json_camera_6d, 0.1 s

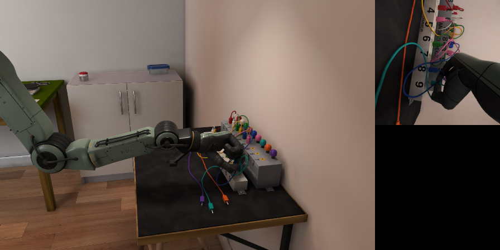R 172 131 907, 76 63 -20, 55 -45 70, 0, tips 22 42 129, 24 68 132, 8 54 76, -14 51 68. Base. Camera 529, 0 -93 -38
{"arm": {"position": [0.172, 0.131, 0.907], "rotation": [-0.349, 0.636, 0.688, 0.554, -0.452, 0.699], "gripper": 0.000, "thumb": [0.022, 0.042, 0.129], "index": [0.024, 0.068, 0.132], "middle": [0.008, 0.054, 0.076], "ring": [-0.014, 0.051, 0.068]}, "base": [0.000, 0.000, 0.000]}

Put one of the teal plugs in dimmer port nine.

{"arm": {"position": [0.172, 0.135, 0.909], "rotation": [-0.349, 0.637, 0.687, 0.554, -0.451, 0.700], "gripper": 0.000, "thumb": [0.025, 0.064, 0.117], "index": [0.029, 0.046, 0.117], "middle": [0.008, 0.054, 0.076], "ring": [-0.014, 0.051, 0.068]}, "base": [0.000, 0.000, 0.000]}
